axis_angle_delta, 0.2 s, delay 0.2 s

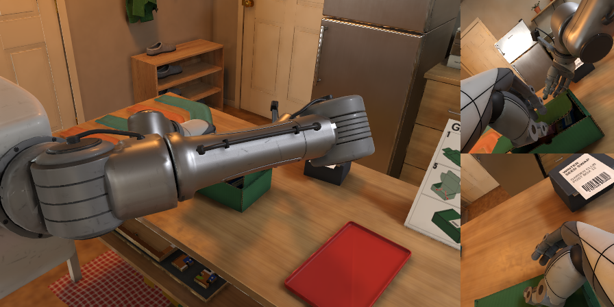R 741 -25 99, -6 85 -52, 80 -27 -53, 46, tips 14 20 134, 25 82 135, 6 82 135, -11 82 131. L 542 -32 173, 41 3 -91, -91 -7 -41, 11, tips 16 -36 134, 26 -64 136, 6 -63 135, -11 -64 131. Base. Camera -106 -634 700, 67 55 -50, 65 -76 3

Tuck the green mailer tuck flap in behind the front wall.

right position: 0.0 0.0 -0.1; gripper: 4.6; thumb: 0.0 0.0 0.0; index: 0.0 -0.1 0.0; middle: 0.0 0.0 0.0; ring: 0.0 0.0 0.0
left position: -1.3 -0.1 -3.2; rotation: 0.87 0.34 0.35 0.1; gripper: 1.5; thumb: 0.0 0.1 0.1; index: 0.0 -0.2 -0.1; middle: 0.0 -0.2 0.0; ring: 0.0 -0.2 0.0
base: 0.0 0.0 0.0
